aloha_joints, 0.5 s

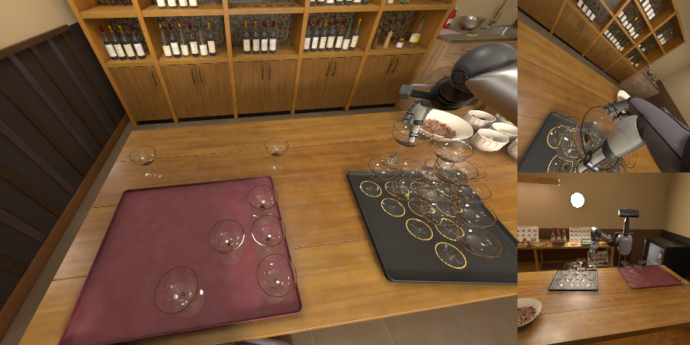R joints 138 47 48 73 -81 -66 36, 604 -314 1208, 0 0 -100, 96 -30 -1, 81, tips 9 -9 103, 19 90 104, 3 89 103, -11 86 101. Torso joints 826. Base. Camera 131 8 1499, 68 9 -72, 13 -99 0
[2.409, 0.821, 0.838, 1.269, -1.411, -1.147, 0.632, 1.00, 0.009, -0.009, 0.103, 0.019, 0.090, 0.104, 0.003, 0.089, 0.103, -0.011, 0.086, 0.101, 0.826, 0.000, 0.000, 0.000]

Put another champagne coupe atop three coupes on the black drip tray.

[2.283, 0.748, 0.822, 0.982, -1.364, -1.112, 0.546, 0.88, 0.008, 0.004, 0.106, 0.018, 0.088, 0.104, 0.003, 0.084, 0.103, -0.011, 0.082, 0.102, 0.826, 0.000, 0.000, 0.000]
